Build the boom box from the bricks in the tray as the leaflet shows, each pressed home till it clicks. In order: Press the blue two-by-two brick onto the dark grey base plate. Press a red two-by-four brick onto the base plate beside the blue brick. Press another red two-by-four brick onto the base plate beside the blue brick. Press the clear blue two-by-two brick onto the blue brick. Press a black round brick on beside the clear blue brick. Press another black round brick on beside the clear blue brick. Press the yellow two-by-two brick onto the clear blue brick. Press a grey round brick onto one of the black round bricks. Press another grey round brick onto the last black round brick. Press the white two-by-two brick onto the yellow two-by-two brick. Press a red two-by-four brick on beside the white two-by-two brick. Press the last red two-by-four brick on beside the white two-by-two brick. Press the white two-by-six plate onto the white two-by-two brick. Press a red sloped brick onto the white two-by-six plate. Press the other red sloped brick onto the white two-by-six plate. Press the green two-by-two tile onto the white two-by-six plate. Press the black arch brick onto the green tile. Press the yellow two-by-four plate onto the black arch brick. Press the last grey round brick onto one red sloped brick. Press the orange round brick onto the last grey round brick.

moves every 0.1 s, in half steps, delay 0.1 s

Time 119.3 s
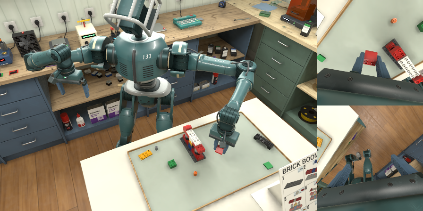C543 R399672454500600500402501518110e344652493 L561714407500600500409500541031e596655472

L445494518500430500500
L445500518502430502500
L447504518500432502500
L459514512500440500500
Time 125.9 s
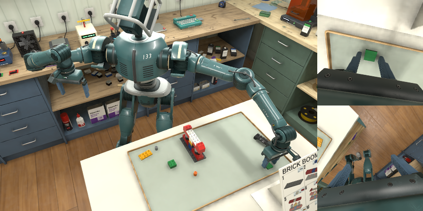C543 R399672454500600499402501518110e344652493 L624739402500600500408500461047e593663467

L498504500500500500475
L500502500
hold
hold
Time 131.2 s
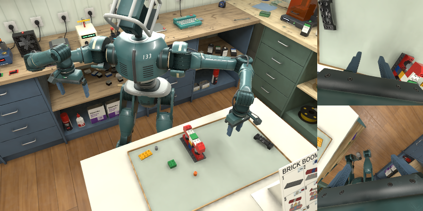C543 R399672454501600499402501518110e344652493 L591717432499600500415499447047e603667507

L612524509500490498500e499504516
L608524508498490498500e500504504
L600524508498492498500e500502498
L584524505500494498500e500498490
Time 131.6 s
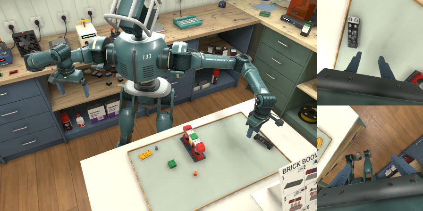C543 R399672454500600499402501518110e344652493 L615723435499600500419500441047e603668508

L566524503500494498500e501496486
L544524502e500496490
L526522501500496498500e500498492
L510514498
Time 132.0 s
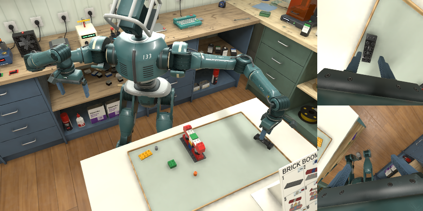C543 R399672454500600499402501518110e344652493 L628728436500600500422500438047e603667506

L502504498
L500500498498500500500
hold
L500502500
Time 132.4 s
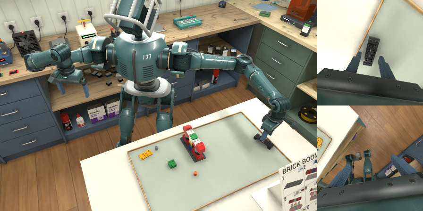C543 R399672454500600499402501518110e344652493 L629730436500600500422500437047e603667506

L498512500
L498524500
L498528500
L500526502
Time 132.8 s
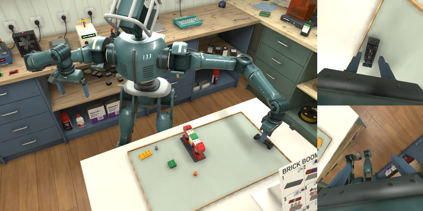C543 R399672454500600499402501518110e344652493 L629733436500600500422500437047e603667505

L500522502
L500516500500502500475
L500508500
L500502500500500500500
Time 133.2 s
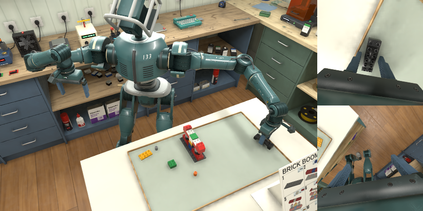C543 R399672454500600499402501518110e344652493 L629737436500600500422500438040e603667505

hold
hold
hold
L498498498
L494484498
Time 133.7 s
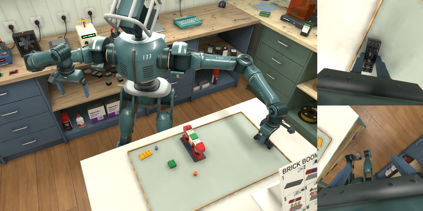C543 R399672454500600499402501518110e344652493 L629737436500600500422500438030e603667505

L484468497
L460462498500502500500
L434462495500506500500e499508514
L412462492502508500500e498512512
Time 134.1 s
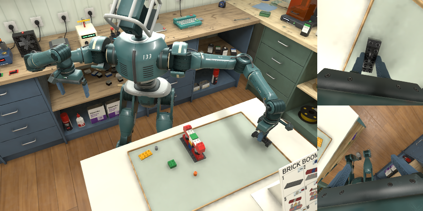C543 R399672454500600499402501518110e344652493 L620730435501600500420500439030e603668508

L398464490502508502500
L392464490500508502500
L390466492500510502500
L388464491502510502500
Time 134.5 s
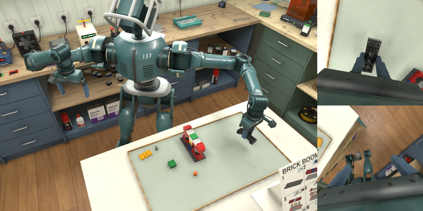C543 R399673454500600500402501518110e344652493 L597721433500600500417500445030e603667508

L388464489502510502500e501492466
L388466489500510500500e500494458
L390466490500508500500
L388466489502508502500
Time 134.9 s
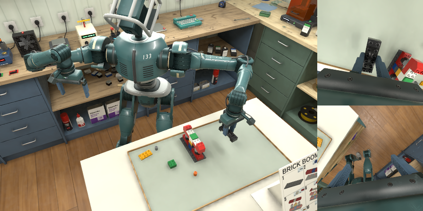C543 R399672454500600499402500518110e344652493 L572713430501600499413501451030e603665498

L388470489502510502500
L392476490500510502500
L402484492500508502500
L414496492500506502500
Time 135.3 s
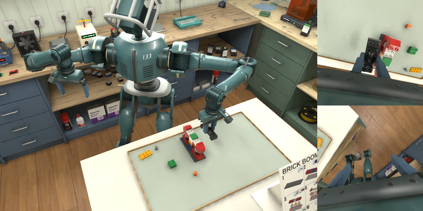C543 R399672454500600499402500518110e344652493 L549708428501600500410500457030e600658482

L430506493500506502500
L452514494
L474520499500502500500
L490514500500502500500
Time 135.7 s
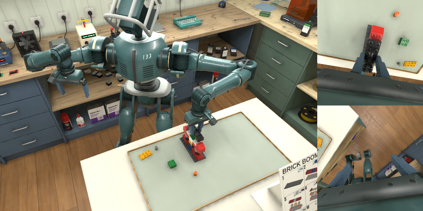C543 R399672454500600499402500518110e344652493 L538711427500600500409500459030e596655473

hold
hold
hold
L500508500
L500514500
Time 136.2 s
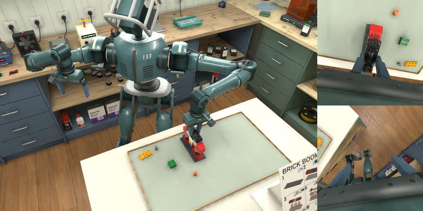C543 R399672454500600499402501518110e344652493 L537711427500600500408500460030e596655473

L500510500
hold
hold
L500514500
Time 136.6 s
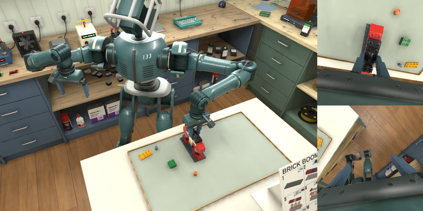C543 R399672454500600499402501518110e344652493 L537713427500600500408500460030e596656473

L502528500500502500500
L500522500
hold
hold
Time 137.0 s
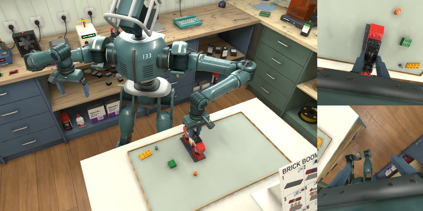C543 R399672455501600499402501518110e344652493 L537715427500600500408500461030e596656473

hold
L500508500
L500502500502500500514
L500500500500500500512
hold
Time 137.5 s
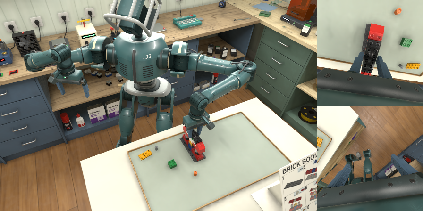C543 R399673454500600500402501518110e344652493 L537715427500600500408500460042e596656473

hold
L500496500
L500480500
L496460500500502500500
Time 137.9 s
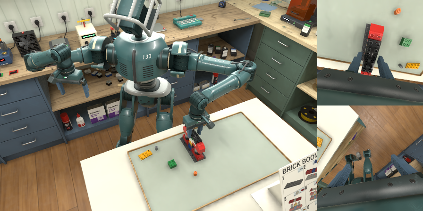C543 R399672454500600499402501518110e344652493 L537713427500600500408500461042e596656473

L478446497502510500500e489474482
L458446490502522500500
L436468487500536500500
L420496487500548500504
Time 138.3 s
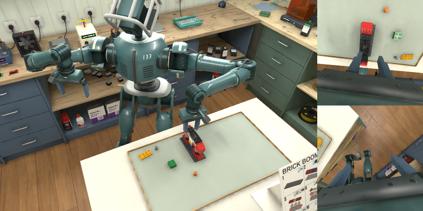C543 R399672454500600499402501518110e344652493 L528703425500600500403500476042e591650466

L415516485500552500500
L417528485500552500500
L420536487500552502500
L422540487500554502500
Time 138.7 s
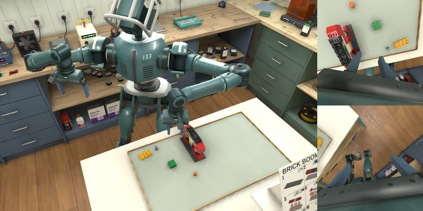C543 R399672454500600499402500518110e344652493 L510708422500600500401500517046e579648451

L423542485500554502500e436504445
L423544485500552502500e432504449
L424544487498552500500
L426544487498552500500
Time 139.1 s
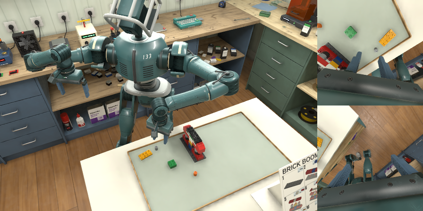C543 R399672454500600499402500518110e344652493 L493718419501600500416500555046e563649439

L430544487500548502500
L438542489500544502500
L458538492500536502500
L476532495498524502500
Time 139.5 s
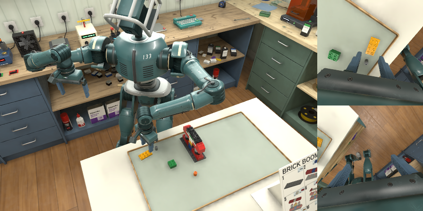C543 R399673454500600499402501518110e344652493 L480727417500600501440500580046e550654433

L490518498498512500500
hold
hold
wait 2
L500516500
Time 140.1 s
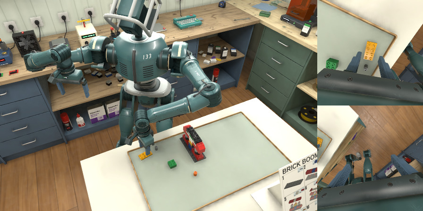C543 R399672454500600499402501518110e344652493 L478730416500600500444500583046e549655432

L500532500
L502538500
L502534500
L500526500
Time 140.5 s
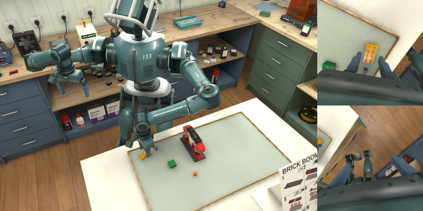C543 R399672454500600499402501518110e344652493 L479736416500600500444500583046e548659432

L500518500
L500510498
L500504500500500500475
hold
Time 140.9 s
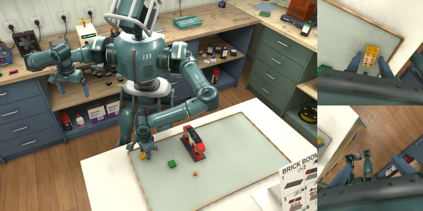C543 R399672454500600499402501518110e344652493 L479740416500600500444500583046e548661431

L500500500
hold
hold
hold
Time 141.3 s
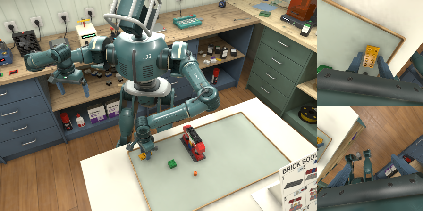C543 R399672454500600499402501518110e344652493 L479740416500600500444500583033e548661431

hold
hold
L500498500
L502482500
L508462502500498500500
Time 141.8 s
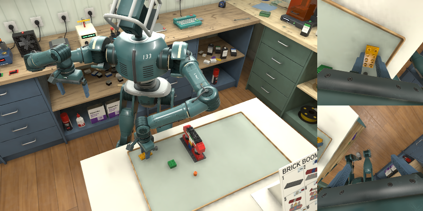C543 R399672454500600499402501518110e344652493 L479739416500600500444500583031e548660432

L526448505500486500500
L546444508500472500500e551466520
L560446510500460500500e563464529
L568452513502452500500
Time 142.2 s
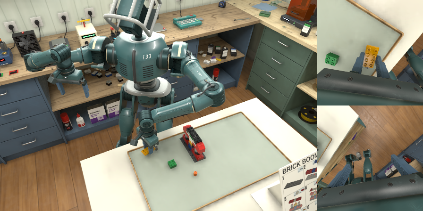C543 R399672454501600499402501518110e344652493 L486728418500600499432500573031e558653436

L574456513502448500500
L574456513502448500500
L574458513500448498500
L574460513500448498500
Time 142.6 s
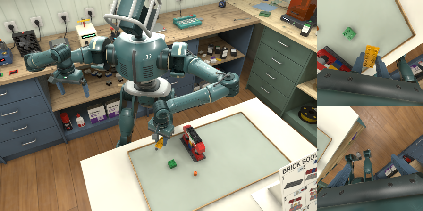C543 R399672454501600499402501518110e344652493 L502718421499600500409499541031e574650446

L576462513502448498500
L579466515502448500500
L579472515500450500500e557502566
L581480515500450498500
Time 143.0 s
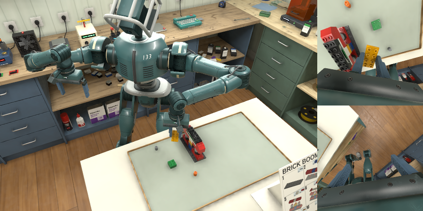C543 R399672454501600500402501518110e344652493 L519710424499600500400499502031e588650460

L576492513502452498500
L568504511500456500500
L548514508500466498500
L528520505500478498500
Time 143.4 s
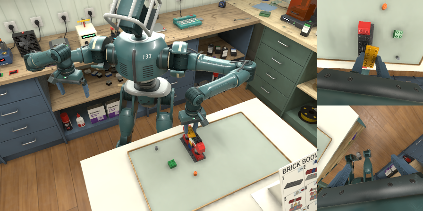C543 R399673454501600500402501518110e344652493 L535709427499600500406499467031e596654472

L512514502500488500500
L502504500500496500500
hold
hold
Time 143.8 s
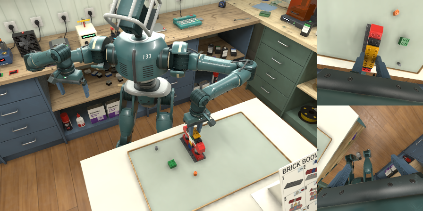C543 R399672454500600499402501518110e344652493 L537711427500600500408500460031e596655473

L500502498
hold
L498504500
L498506500
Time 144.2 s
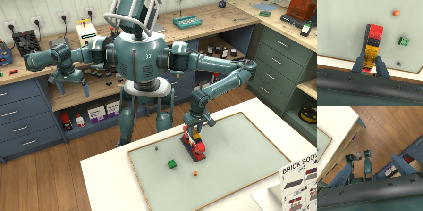C543 R399672454500600499402501518110e344652493 L537711427500600500408500460031e596655473

L500512500
L500518500
L500526500
L500532500
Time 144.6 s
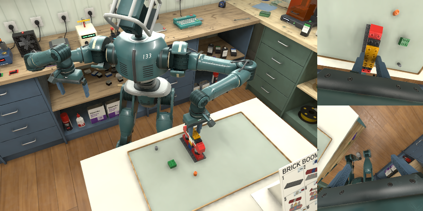C543 R399672455501600499402501518110e344652493 L537712427500600499408500460031e596655473

L500528500
hold
hold
L500514500
L500502500502500502514
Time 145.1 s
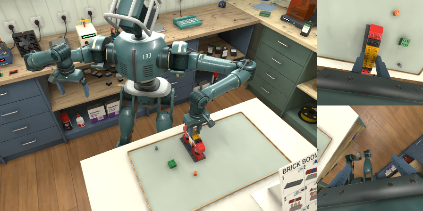C543 R399673455500600499402501518110e344652493 L537713427501600499408500460031e596655473

L500500500502500502512
hold
hold
L500496500
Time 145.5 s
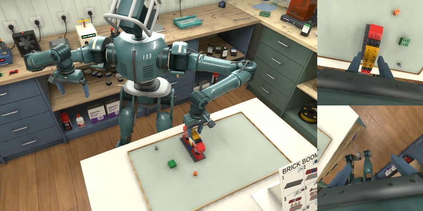C543 R399672454500600499402501518110e344652493 L537713427500600500408500460043e596655473

L500482500
L494466500
L470462499
L442468498e470466453
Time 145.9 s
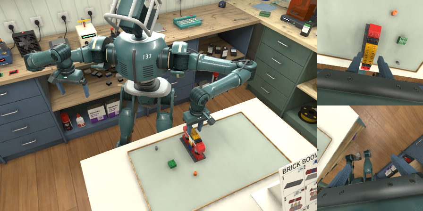C543 R399672454500600499402500518110e344652493 L534707427500600500408500460043e595654471

L416492497e457464434
L402518496500500500488
L400544496
L402558494500500500500
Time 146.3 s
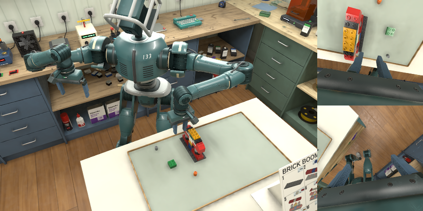C543 R399672454500600499402500518110e344652493 L514709426500600500408500460031e583648455

L412564496
L422562497
L436556497500500502500
L450550498
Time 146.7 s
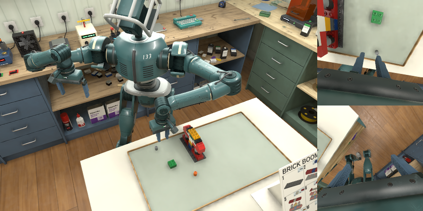C543 R399672454500600499402500518110e344652493 L497723425501600500408501460031e568651441

L468542499e467512479
L482532499
L492518500
hold
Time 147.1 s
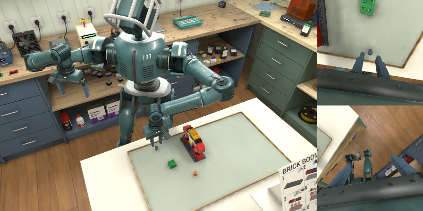C543 R399672454500600499402501518110e344652493 L492730425500600500408500460031e562653438

hold
hold
L500512500
L500526500
L500532500
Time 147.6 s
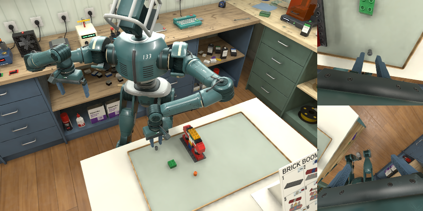C543 R399672454500600499402501518110e344652493 L492732425500600500408500460031e562655438

L500528500
L500522500
L500516500500500500477
L500508498
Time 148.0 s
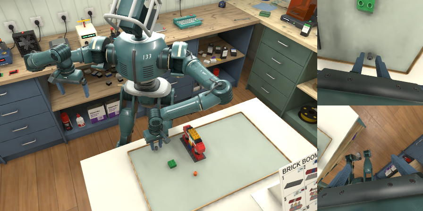C543 R399672454500600499402501518110e344652493 L492737425500600500408500460031e561657437

hold
hold
hold
hold
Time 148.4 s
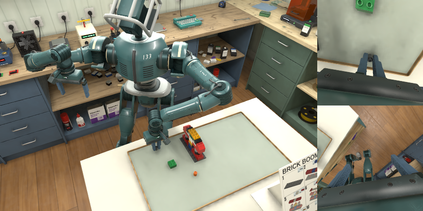C543 R399672454500600499402501518110e344652493 L492738425500600500408500460014e561658437

L502498500
L504484500
L510466498
L528452493
L548444492
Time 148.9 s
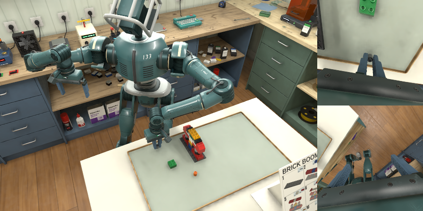C543 R399673454501600499402501518110e344652493 L495731424500600500408500460014e565655439

L565438487
L577434485e564470553
L585430483e564476559
L587432482
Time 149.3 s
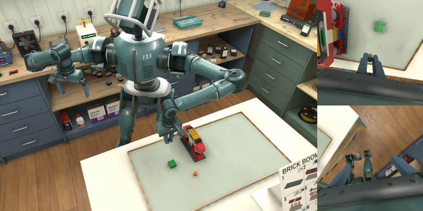C543 R399672454501600499402501518110e344652493 L512716421499600500408499460014e579649451

L591438482
L593444482
L593460480
L591480480
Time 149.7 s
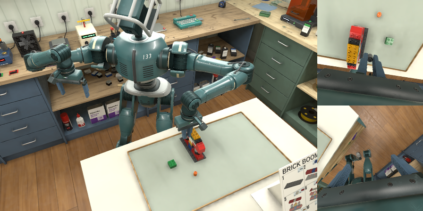C543 R399672454501600499402501518110e344652493 L532704417499600500408499460014e590650464

L577504485
L557522488
L530530493
L510530496
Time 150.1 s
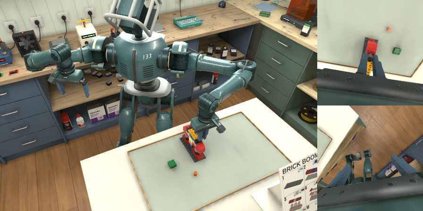C543 R399672454500600499402501518110e344652493 L545708414500600501408500460014e594654470

L502520500
hold
hold
hold
L498502500
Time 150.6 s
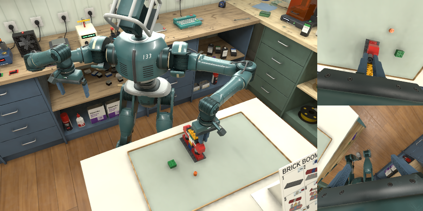C543 R399672454500600499402501518110e344652493 L545710414500600500408500460014e595654470

L498504500
L500504500
L500504500
L500506500
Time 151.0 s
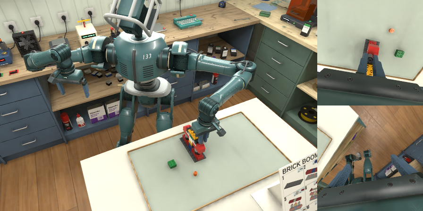C543 R399672454500600499402501518110e344652493 L545711414500600500408500460014e595654470

L500506502
L500510502
L500518502
hold
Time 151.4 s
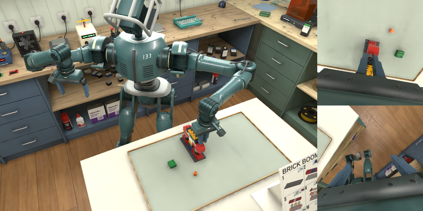C543 R399672455501600499402501518110e344652493 L545712414500600500408500460014e595655470

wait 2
L500518502
hold
L500508502
L500498502
L500496502
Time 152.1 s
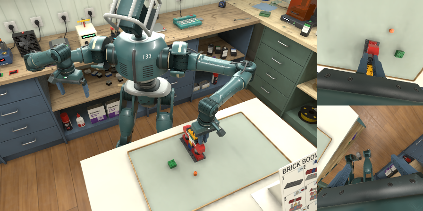C543 R399673454500600500402501518110e344652493 L545712415500600500408500460014e595655470

hold
hold
hold
L500500498
hold
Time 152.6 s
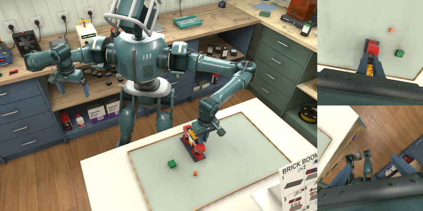C543 R399672454500600499402501518110e344652493 L545711415500600500408500460014e595655470

hold
L500502500
L500504500
L500506502
L500510502
